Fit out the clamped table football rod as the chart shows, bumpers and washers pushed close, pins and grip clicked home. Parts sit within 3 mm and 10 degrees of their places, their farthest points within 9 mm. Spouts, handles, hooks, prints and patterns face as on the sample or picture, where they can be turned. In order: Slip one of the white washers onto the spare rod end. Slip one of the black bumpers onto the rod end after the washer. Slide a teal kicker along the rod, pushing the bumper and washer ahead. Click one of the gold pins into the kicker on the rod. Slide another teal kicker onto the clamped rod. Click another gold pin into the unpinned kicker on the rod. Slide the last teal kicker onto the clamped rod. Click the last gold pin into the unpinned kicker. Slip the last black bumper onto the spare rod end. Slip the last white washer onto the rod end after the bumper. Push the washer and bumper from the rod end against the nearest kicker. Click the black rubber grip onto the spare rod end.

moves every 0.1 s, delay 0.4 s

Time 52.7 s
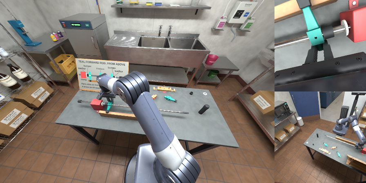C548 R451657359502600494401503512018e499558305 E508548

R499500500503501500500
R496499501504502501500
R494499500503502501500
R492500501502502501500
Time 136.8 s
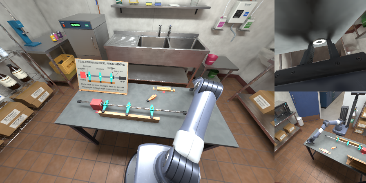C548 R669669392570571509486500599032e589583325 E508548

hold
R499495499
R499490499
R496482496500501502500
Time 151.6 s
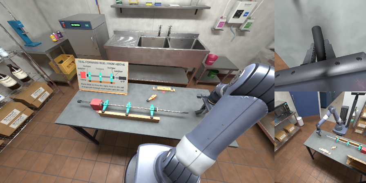C548 R624656334491600501514500599024e583543289 E508548

R486499493503500525500
R485499495502500519500
R485500497501500513500
R487500499500500506500
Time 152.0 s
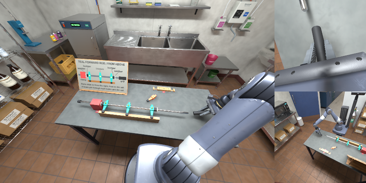C548 R619655331450586507513500599024e596551290 E508548

R491500500500500502500
R495500500
hold
hold
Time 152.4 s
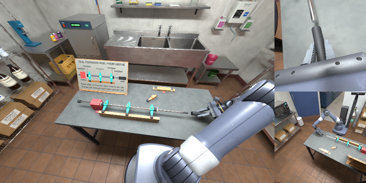C548 R613655329430571509513500599024e601556290 E508548

hold
R495500500
R491500500
R490500501
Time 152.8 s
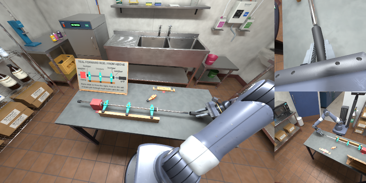C548 R611656330429570509513500599024e600556291 E508548

R491500501
R494501500
R497501500
R497501501
R497499502
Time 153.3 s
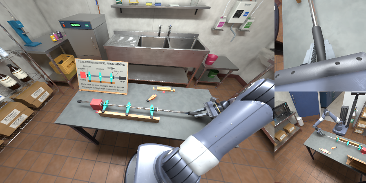C548 R608656330429570509513500599024e598554291 E508548

R497498501
R498497499
R498499498
R498500497
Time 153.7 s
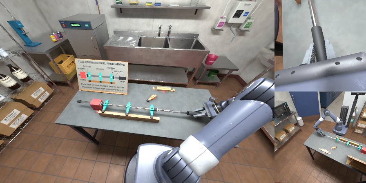C548 R607656330429570509513500599028e598554291 E508548

R497501499
R495501500
R493500501
R491500501
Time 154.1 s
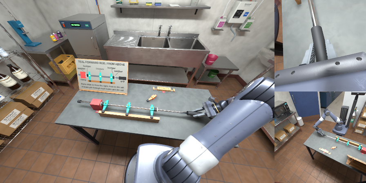C548 R606656330430570509514500599029e598554291 E508548

R486499501
R482499501
R479499502
R478500502
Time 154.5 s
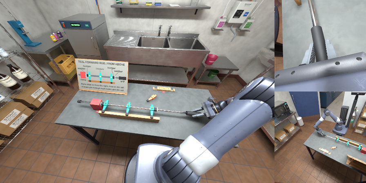C548 R604656331429570509513500599029e597553291 E508548

R481500502
R484500501
R488500501
R490501500
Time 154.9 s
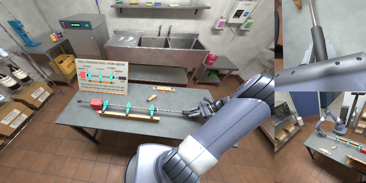C548 R596656332429570509513500599029e592550292 E508548

R487502501
R484502501500500501500
R482502501
R481503501
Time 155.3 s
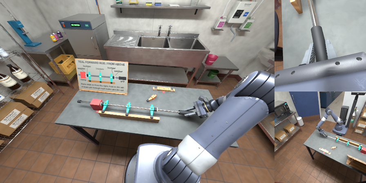C548 R591656332430571509514500599029e589549292 E508548

hold
hold
R483503501
R485502501
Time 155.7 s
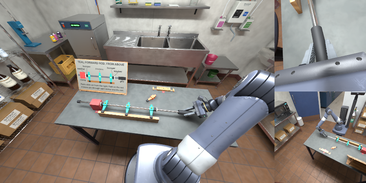C548 R590656333430571510514500599029e588548292 E508548

R489502500
R492502500
R496501500
R499500499
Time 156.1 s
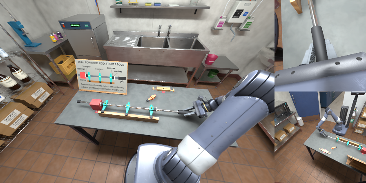C548 R590656333430571510514500599029e588548292 E508548

R501500499
R502500499
hold
hold
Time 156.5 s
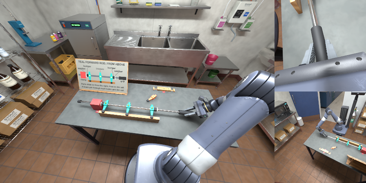C548 R592656332430571510514500599029e590549292 E508548

R502500499500500501521
hold
hold
hold
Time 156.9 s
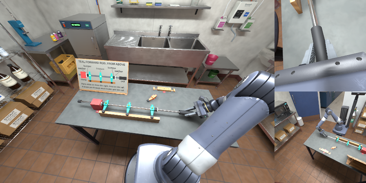C548 R592656332430571510514500599029e591549292 E508548

hold
hold
R500497500
R500493500
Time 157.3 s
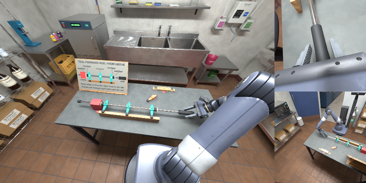C548 R592656332429570510514500599050e591549292 E508548

R500485498
R501476497
R503468494500500500530
R505462490
R506459486
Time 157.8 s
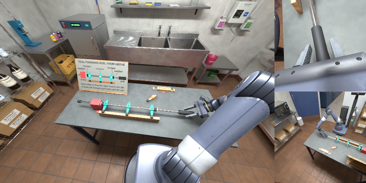C548 R592653332429570510514500599050e589547291 E508548

R506459485
R505465487
R504476491
R503486495
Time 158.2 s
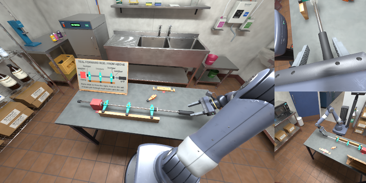C548 R595637328430570510514500599073e584541283 E508548

R501495498
hold
hold
hold
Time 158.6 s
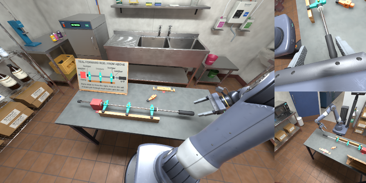C548 R597626324430570510514500599080e580537278 E508548

hold
hold
R499500500
hold
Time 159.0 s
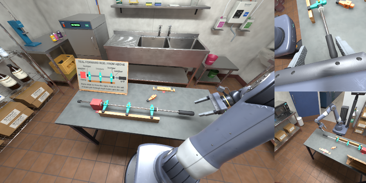C548 R597626324429570510514500599080e580537278 E508548

hold
hold
hold
hold
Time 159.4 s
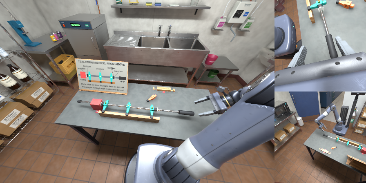C548 R596626324429570510514500599080e580537278 E508548

done
